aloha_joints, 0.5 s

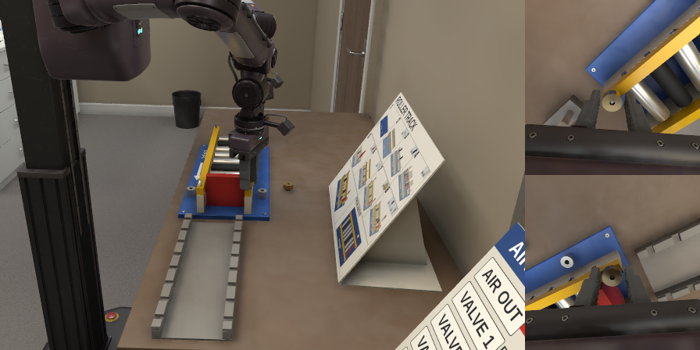R joints 100 34 -123 115 -62 -4 10, 387 -137 79, 0 0 -100, -38 -93 0, 32. L joints 96 60 -119 117 -67 -8 -83, 387 259 79, 0 0 -100, -74 -67 0, 32. Torso joints 830. Base. Camera 415 -1182 573, 0 91 -42, 100 1 3
[1.671, 1.042, -2.076, 2.037, -1.172, -0.139, -1.450, 0.29, 1.739, 0.600, -2.151, 2.014, -1.075, -0.076, 0.170, 0.29, 0.830, 0.000, 0.000, 0.000]

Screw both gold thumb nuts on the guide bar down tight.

[1.671, 1.043, -2.078, 2.038, -1.169, -0.140, -1.274, 0.00, 1.753, 0.595, -2.172, 2.023, -1.054, -0.079, -0.002, 0.00, 0.831, 0.000, 0.000, 0.000]
